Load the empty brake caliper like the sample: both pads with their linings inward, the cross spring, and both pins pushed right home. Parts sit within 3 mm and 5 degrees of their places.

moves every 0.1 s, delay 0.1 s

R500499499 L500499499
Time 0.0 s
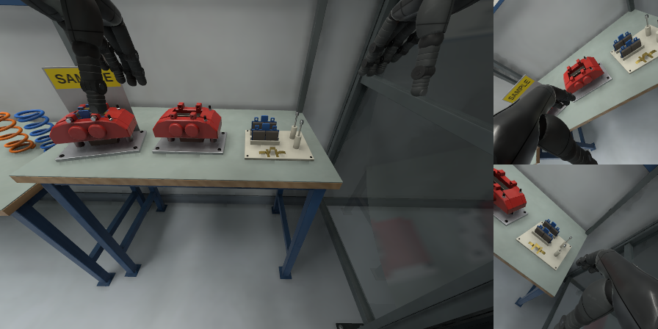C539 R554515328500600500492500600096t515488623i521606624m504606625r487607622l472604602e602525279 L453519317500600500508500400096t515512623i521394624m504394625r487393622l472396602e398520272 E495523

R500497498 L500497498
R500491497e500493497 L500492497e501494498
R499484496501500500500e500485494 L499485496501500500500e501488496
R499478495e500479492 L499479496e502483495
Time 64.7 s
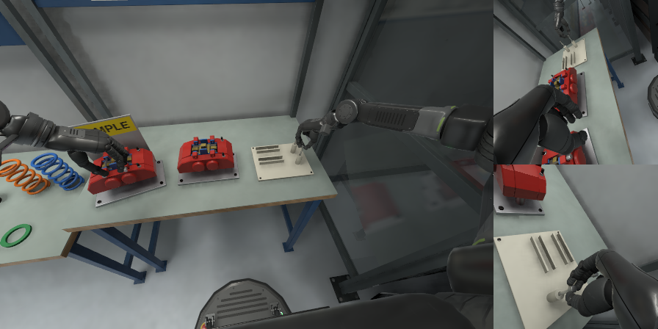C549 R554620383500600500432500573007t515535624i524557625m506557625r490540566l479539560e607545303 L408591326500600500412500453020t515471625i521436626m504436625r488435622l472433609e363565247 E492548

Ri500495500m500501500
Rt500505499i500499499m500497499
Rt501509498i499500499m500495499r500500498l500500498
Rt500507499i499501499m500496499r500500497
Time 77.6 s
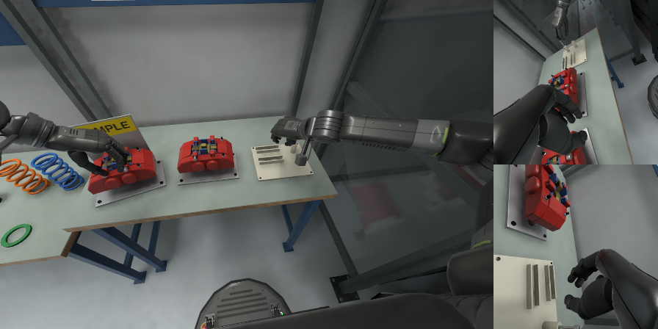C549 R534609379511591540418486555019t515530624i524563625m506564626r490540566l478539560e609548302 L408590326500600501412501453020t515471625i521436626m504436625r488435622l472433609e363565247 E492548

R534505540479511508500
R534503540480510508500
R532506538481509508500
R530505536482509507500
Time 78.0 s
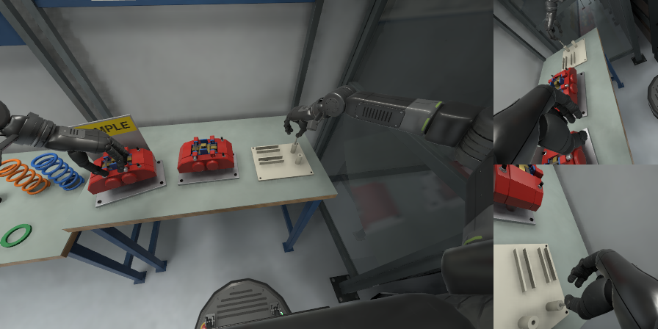C549 R547612395505599511427496569019t515530624i524563625m506564626r490540566l478539560e601549308 L408591326500600501412500453020t515471625i521436626m504436625r488435622l472433609e363565247 E492548

R521503524487507505500
R510500510
hold
R501498498
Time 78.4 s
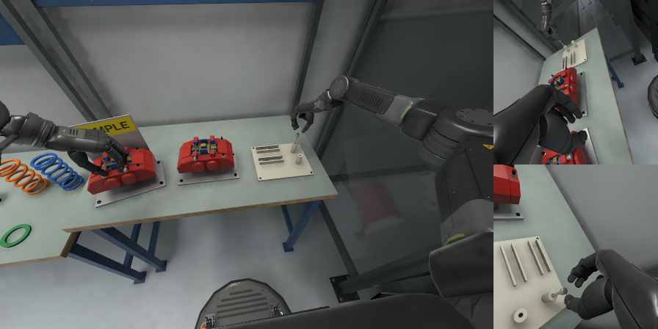C549 R552613400500600499432501573019t515530624i524563625m506564626r490540566l478539560e595552312 L408591326500600500412500453020t515471625i521436626m504436625r488435622l472433609e363565247 E492548

hold
R500502499
R500508499500500501500
R499514498
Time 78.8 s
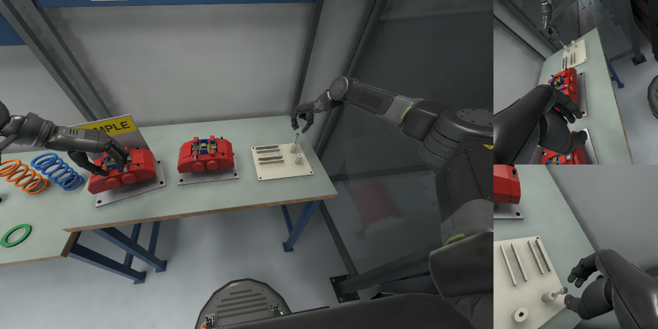C549 R552614400501600500432501573019t515530624i524563625m506564626r490540566l478539560e595552312 L408591326500600501412501453020t515471625i521436626m504436625r488435622l472433609e363565247 E492548

R500516498
R500513498t500501500m500499500
R500509498t500505499i499497499m500497499l501500499
R500504499t500503500i499498500m500498500l501500500
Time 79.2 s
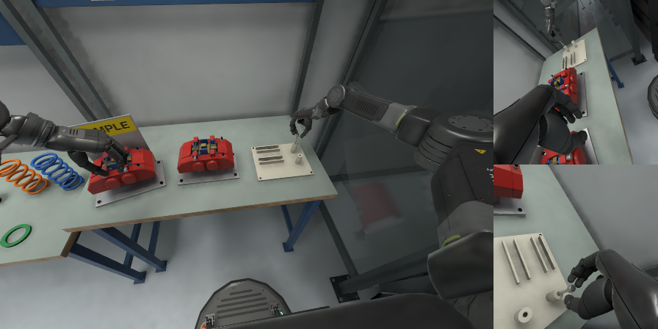C549 R552620400500600500432500573018t515530624i524563625m506563626r490540566l478539560e595556312 L408591326500600500412501453020t515471625i521436626m504436625r488435622l472433609e363565247 E492548

Rt500504499m500498499
Rt500498500i500501500m500500501
Rt500501500i500499500m500499500
Rt500498501i501500500
Rt500503501i500496501m500494500
Rt500504500i500495500
Rt500505500i500494500m500495500
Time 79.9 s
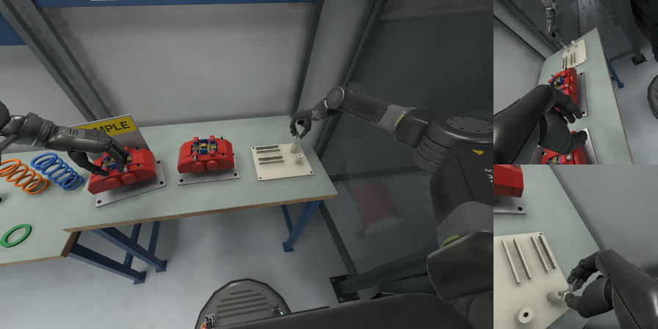C549 R552621400500600500432500573011t515533625i524560626m506558626r490540566l479539560e595557312 L408591326500600501412501453020t515471625i521436626m504436625r488435622l472433609e363565247 E492548

Rt500505500i500493500m500494500
Rt500502499i500498499m500498499
Rt500507498i499497498m500497498r500501499l500501499
Rt501510496i499497497m499497497r500500497l500500497
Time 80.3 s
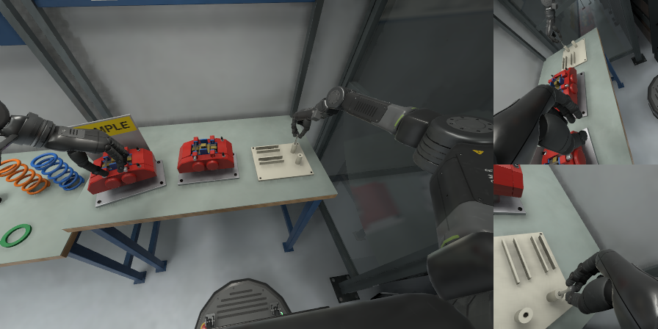C549 R552620400500600500432500573005t515535625i524556627m507555626r490540566l479539560e595556312 L408591326500600501412501453020t515471625i521436626m504436625r488435622l472433609e363565247 E492548

Rt501509497
Rt501509497i499495498m500495498r500500497l501500497
Ri498494499r500500497l501501497
Rm500496499
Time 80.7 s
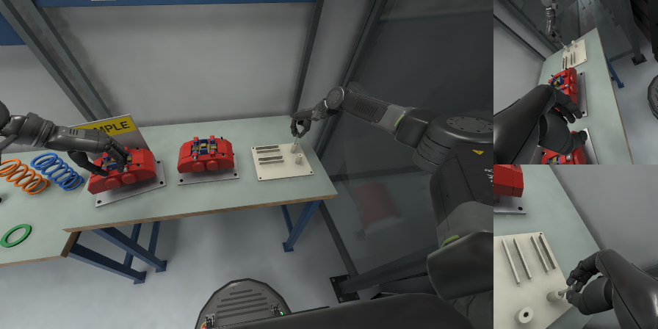C549 R552621400500600500432500573003t516537624i524557625m506554625r490540562l479539556e595557312 L408591326500600501412501453020t515471625i521436626m504436625r488435622l472433609e363565247 E492548

Rr500500497l500500498
Rr500501497l500500498
hold
hold
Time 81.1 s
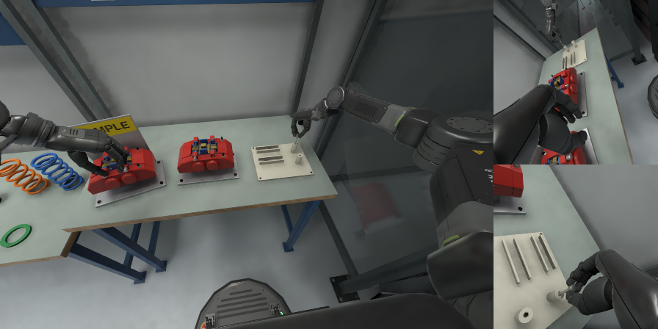C549 R552621400500600500432500573003t516537624i524557626m506554625r490540559l479540553e595557312 L408591326500600500412501453020t515471625i521436626m504436625r488435622l472433609e363565247 E492548

R500498498r500501498l500501498
hold
hold
R500491499t500508498r499501499l500501499
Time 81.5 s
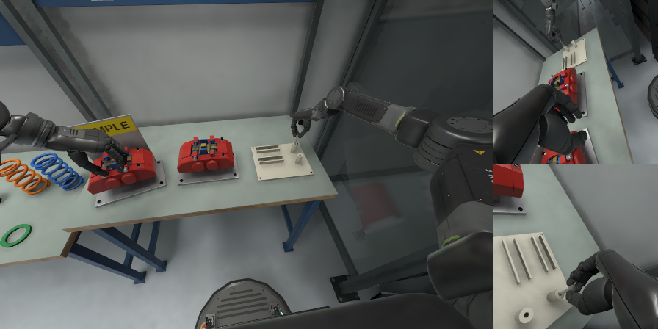C549 R552620400500600500432500573003t516537624i524557626m506554625r490541557l478541551e595556312 L408591326500600500412501453020t515471625i521436626m504436625r488435622l472433609e363565247 E492548

R500483499
R500475499e502487499
R500472498501500500500e503483499
R499470496
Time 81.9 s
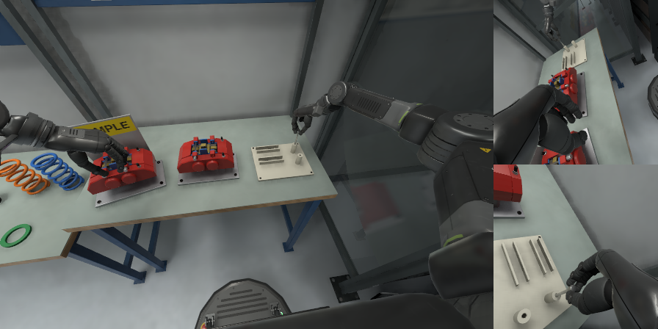C549 R551615400500600500432500573003t515537624i523557626m506554625r490542556l478542551e596554312 L408590326500600501412501453020t515471625i521436626m504436625r488435622l472433609e363565247 E492548

R496471493503499499500
R487479483507496497500
R479487471512494495500
R473493462515492494500
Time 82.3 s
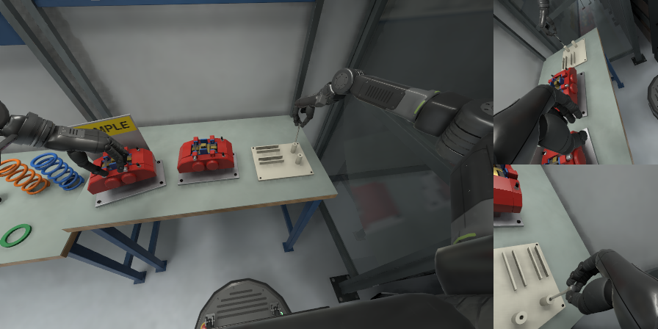C549 R549605397502600505430498572003t515537624i523557626m506554625r490542556l478542551e600547309 L408590326500600500412501453020t515471625i521436626m504436625r488435622l472433609e363565247 E492548

R471495460516491494500
R469497460516491493500
R469497460516491493500
R469497460517491493500
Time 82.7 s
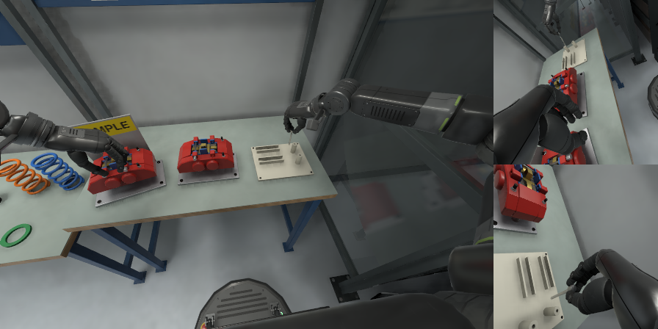C549 R538603383509596527422490562003t515537624i523557626m506554625r490542556l478542551e608543302 L408590326500600501412501453020t515471625i521436626m504436625r488435622l472433609e363565247 E492548

R471497460517491494500
R471498462517491494500
R471499464517491493500
R470500466517491493500e491511509
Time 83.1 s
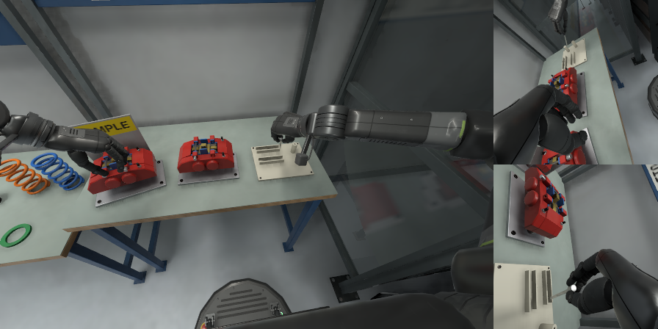C549 R526601368513586550414484548003t515537624i523557626m506554625r490542556l478542551e610546300 L408590326500600500412501453020t515471625i521436626m504436625r488435622l472433609e363565248 E492548

R470501468517491493500
R470503471517491493500
R470506473517491493500
R470507476517491494500
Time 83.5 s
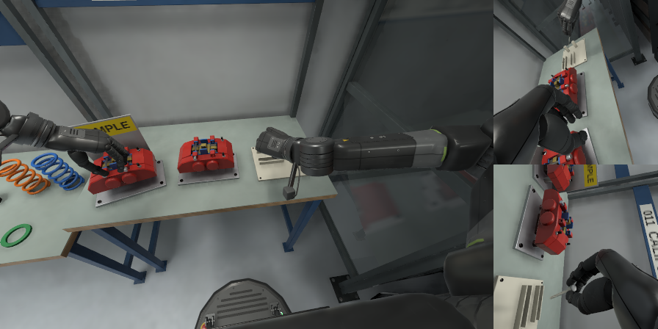C549 R512602355513568572406484531003t515537624i523557626m506554625r490542556l478542551e604553306 L408591326500600501412501453020t515471625i521436626m504436625r488435622l472433609e363565248 E492548

R470509478517491494500t499508497i499493497m500498499r500501500e472519519
R470511480517491493500e468520519
R469512482517491493500
R469513484517491493500
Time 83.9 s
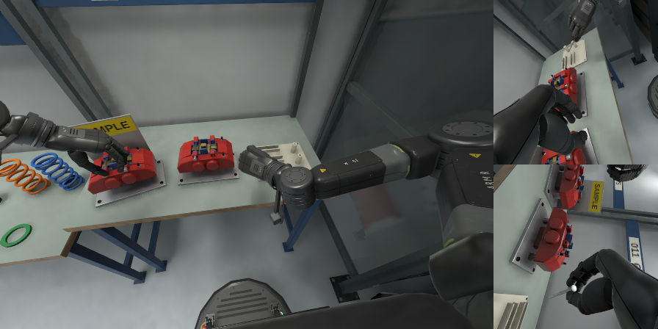C549 R499605347508548588402487516003t514537624i524555625m506554625r490543556l478542551e592562314 L408590326500600501412501453020t515471625i521436626m504436625r488435622l472433609e363565248 E492548

R470514486517491493500
R470514486517491494500e466520511
R470515487517491494500t502509498i499495499
R470514487517491493500
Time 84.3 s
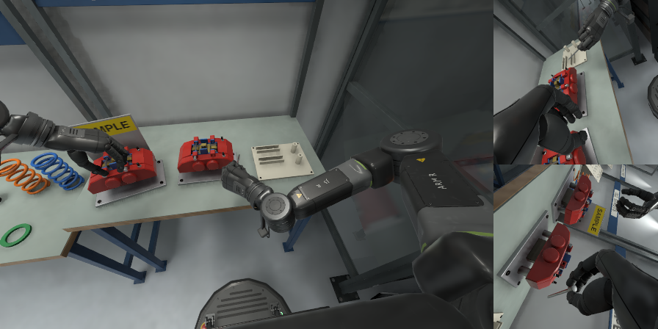C549 R488610342501528596400494503003t514537624i524555625m506554626r490543556l478542551e582569317 L408590326500600501412501453020t515471625i521436626m504436625r488435622l472433609e363565248 E492548

R470515487517491493500
R471514487517491494500e466516503
R473514487516492494500e468513502
R482508492510495496500i498494497m500496498
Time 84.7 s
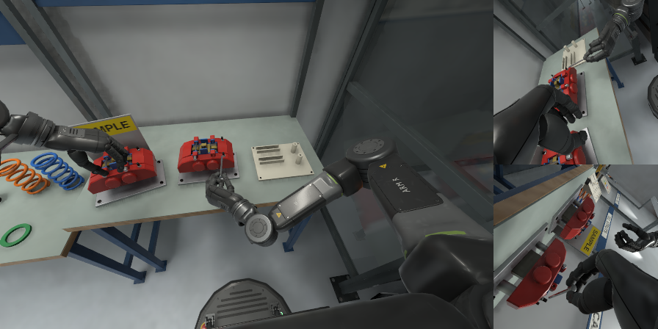C549 R473616337489502599401505489003t515537624i524556626m506555626r490543556l478542551e565577320 L408590326500600501412501453020t515471625i521436626m504436625r488435622l472433609e363565248 E492548

hold
hold
R502499499
hold
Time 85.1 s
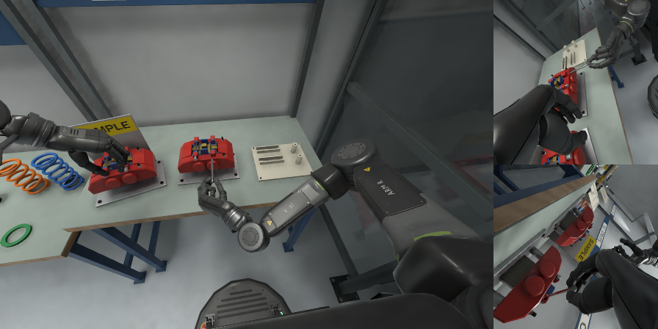C549 R470617335486496599401508487003t515537624i524556625m506554626r490543556l478542551e564579320 L408591326500600501412501453020t515471625i521436626m504436625r488435622l472433609e363565248 E492548

hold
R502500503501500500500
R503501507502500500500
R503501509502500500500
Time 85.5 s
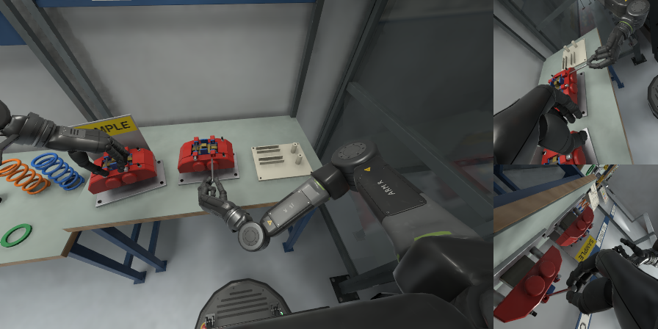C549 R470617336486496599401509487003t515537624i524556625m506554625r490543556l478542551e564579320 L408591326500600501412501453020t515471625i521436626m504436625r488435622l472433609e363565248 E492548

R502500507502500500500
R501499506
R500499505
Rt502508497m500497499
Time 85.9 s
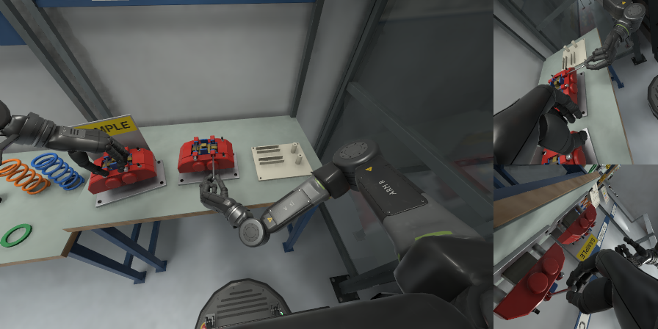C549 R470618339486494599401509487003t515537624i524556625m506554625r490543556l478542551e564578319 L408591326500600501412501453020t515471625i521436626m504436625r488435622l472433609e363565248 E492548

hold
hold
hold
R501498504
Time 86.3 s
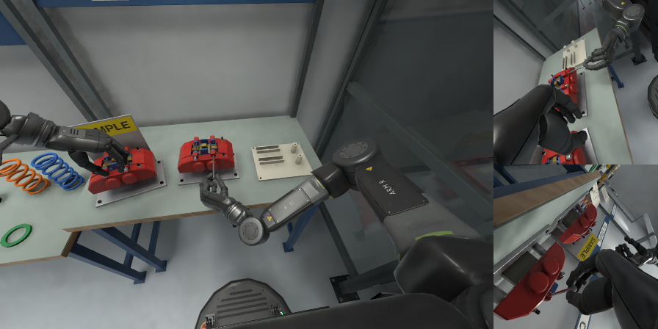C549 R470618340486494599401509487003t515537624i524556625m506554626r490543556l478542551e564578320 L408591326500600501412501453020t515471625i521436626m504436625r488435622l472433609e363565248 E492548

R500498509
R499498514e499493503
R499499516500499501500e499493503
R498499518
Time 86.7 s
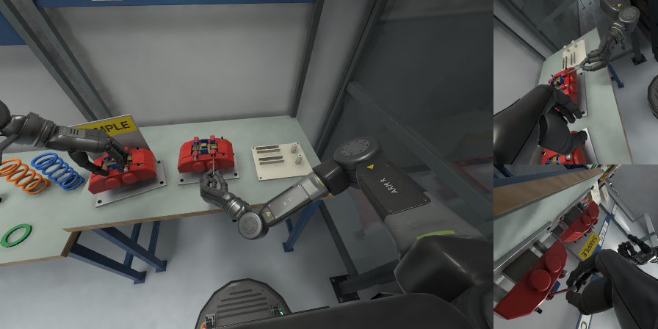C549 R469617345486494599401509486003t515537624i524556625m506554626r490543556l478542551e564576320 L408590326500600501412501453020t515471625i521436626m504436625r488435622l472433609e363565248 E492548

R498499521500500500500
R498498522
R498499522
R499499518e497494502
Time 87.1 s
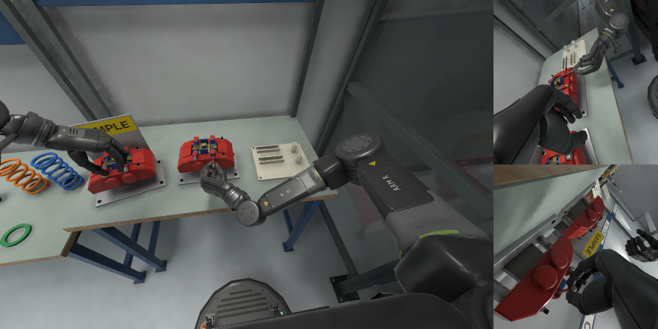C549 R468617354486494599401509486003t515537624i524556625m506554626r490543556l478542551e564574321 L408590326500600501412501453020t515471625i521436626m504436625r488435622l472433609e363565248 E492548

R499499515
R499499512
R500499510
R500498506
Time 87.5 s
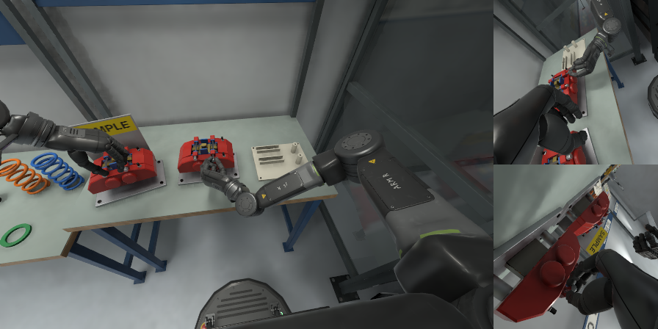C549 R468617359486494599401509486003t515537624i524556625m506554626r490543556l478542551e564573321 L408590326500600501412501453020t515471625i521436626m504436625r488435622l472433609e363565248 E492548

hold
hold
Rt501507498i499495499
Rt500502500i500498500m500499500
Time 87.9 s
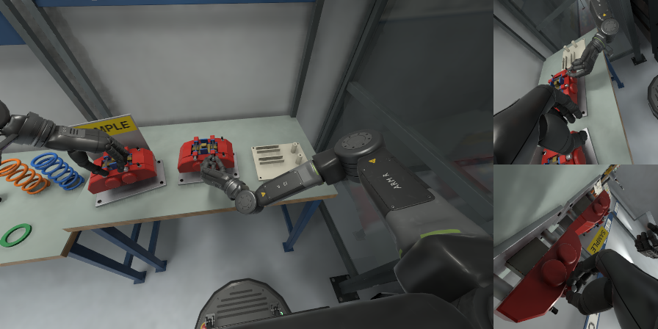C549 R467617360486494599401509486003t515537624i524556625m506554626r490543556l478542551e563573321 L408590326500600501412501453020t515471625i521436626m504436625r488435622l472433609e363565248 E492548

Rt500499500i500501500m500501500
Rt500499500i500502500m500502500
Rt500499500i500503500m500503500
Rt500498500i500503500m500503500
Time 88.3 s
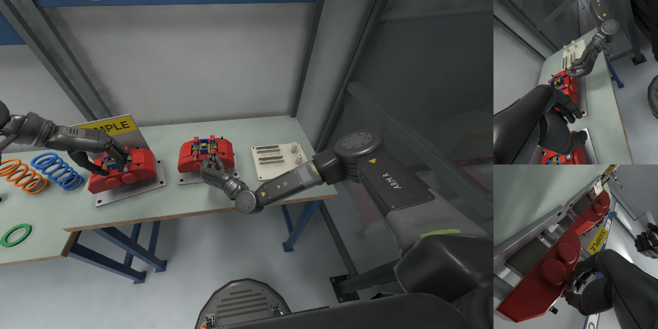C549 R467617360486494599401509486007t515534625i524557625m506556626r490543556l478542551e563573321 L408590326500600501412501453020t515471625i521436626m504436625r488435622l472433609e363565248 E492548

Rt500495500i500506500m500507500r500499501l500499501
Ri500507500r500500503
Rt500498500i500507501r500499504l500499504
Ri500506501r500498507l501499503
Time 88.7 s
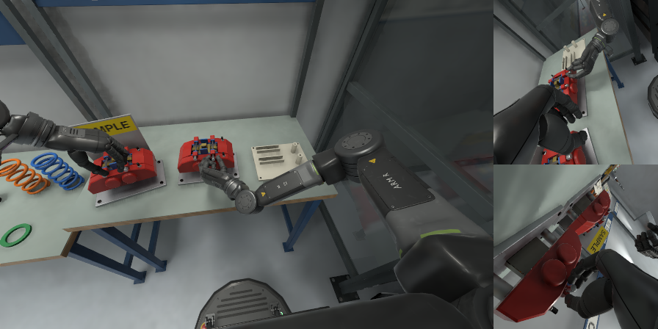C549 R467617360486494599401509486017t515530625i524562625m507562626r490542558l478541552e563573321 L408590326500600501412501453020t515471625i521436626m504436625r488435622l472433609e363565248 E492548

Rl501499506
Rr500499504
R501499499r500500502l500499504
R502500493r500500502l500500502
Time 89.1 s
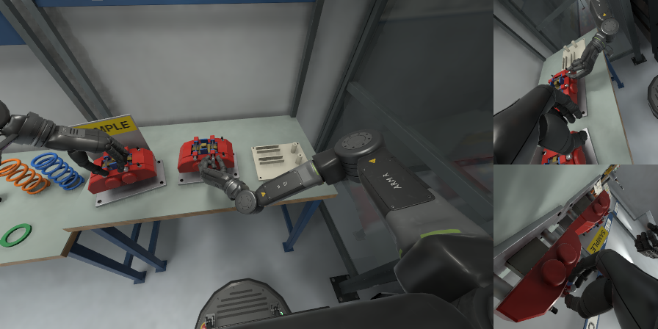C549 R467617360486494599401509486018t515531625i524565625m507563626r490540564l479539558e563573321 L408590326500600501412501453020t515471625i521436626m504436625r488435622l472433609e363565248 E492548

R502500487i500501500
R498501485i500498500
R492501489i500497500
R490500495i500497500
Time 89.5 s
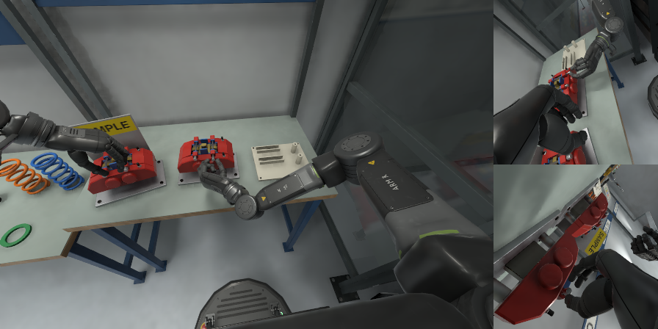C549 R467618356486494599401509486018t515531625i524565626m507563626r490540566l478539559e563574321 L408590326500600501412501453020t515471625i521436626m504436625r488435622l472433609e363565248 E492548

R492500501e490499501
R496500505
R499499507
R500499507
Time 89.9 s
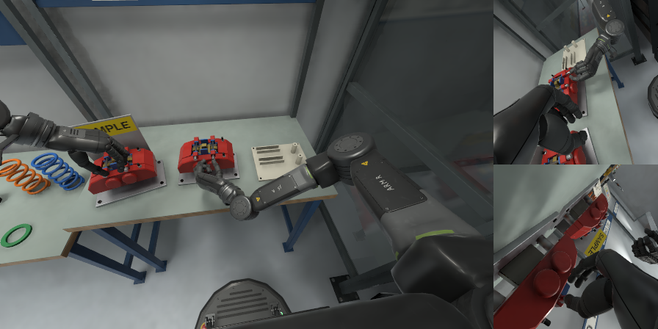C549 R464619357486494599401509486017t515531625i524563626m507563626r490540566l478539559e560575321 L408591326500600501412501453020t515471625i521436626m504436625r488435622l472433609e363565248 E492548

R500498507
R500499504
hold
hold
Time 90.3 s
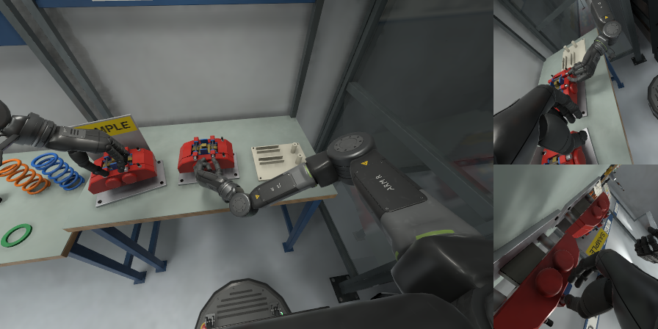C549 R463618359486494599401509486018t515530625i524563626m507563626r490540566l478539559e559575322 L408591326500600501412501453020t515471625i521436626m504436625r488435622l472433609e363565248 E492548

hold
R503499489
R505497475t500499500i500502500m500502500e502501500
R506493465t500492500i500508500m500508500
R506487463t500489500i500511500m500511500
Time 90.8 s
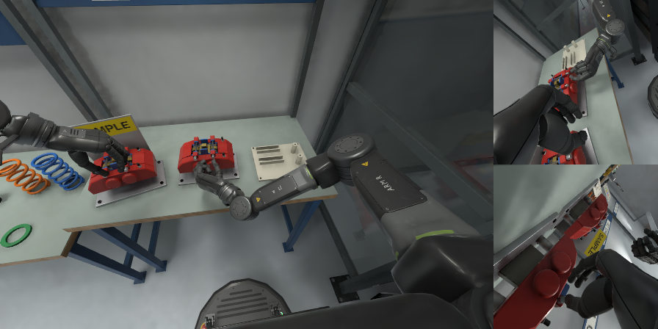C549 R464618354486494599401509486018t515530625i524563626m507563626r490540566l478539559e560575321 L408591326500600500412501453020t515471625i521436626m504436625r488435622l472433609e363565247 E492548

R506484462
R507482462e500500500
R507480462e497498501
R506481464e495500500
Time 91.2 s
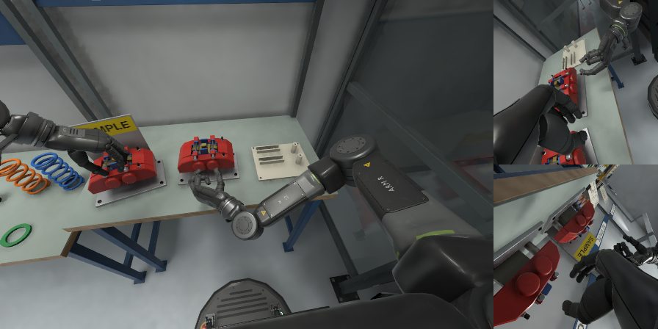C549 R466613339486494599401509486039t515520625i524574626m507574626r490540566l478539559e561575321 L408590326500600501412501453020t515471625i521436626m504436625r488435622l472433609e363565248 E492548

R504488477
R502495490
hold
R501499500
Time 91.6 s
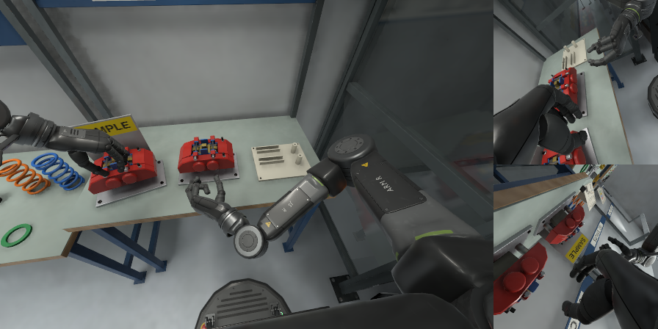C549 R468608330486494599401509486039t515520625i524574626m507574626r490540566l478539559e560576321 L408591326500600501412501453020t515471625i521436626m504436625r488435622l472433609e363565248 E492548

hold
hold
hold
hold
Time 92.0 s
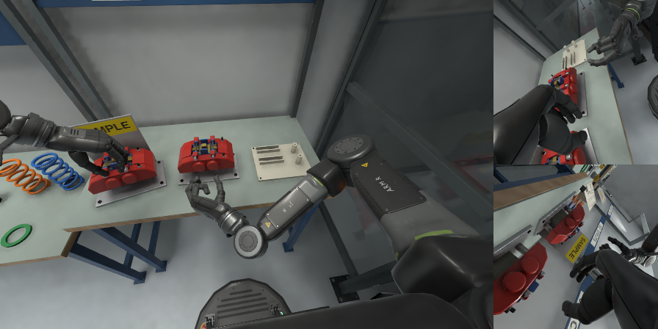C549 R468608330486494599401509486039t515520625i524574626m507574626r490540566l478539559e560576321 L408591326500600501412501453020t515471625i521436626m504436625r488435622l472433609e363565248 E492548

hold
hold
hold
hold
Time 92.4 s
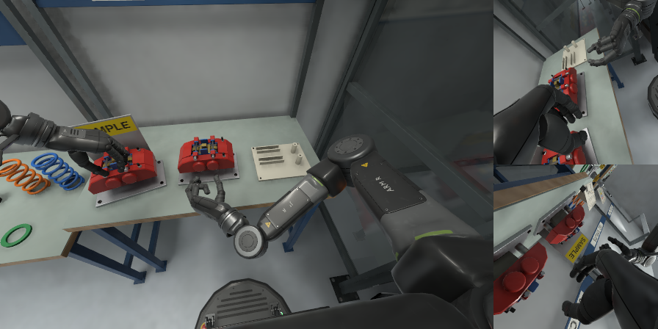C549 R468608330486494599401509486039t515520625i524574626m507574626r490540566l478539559e560576321 L408591326500600501412501453020t515471625i521436626m504436625r488435622l472433609e363565248 E492548

done
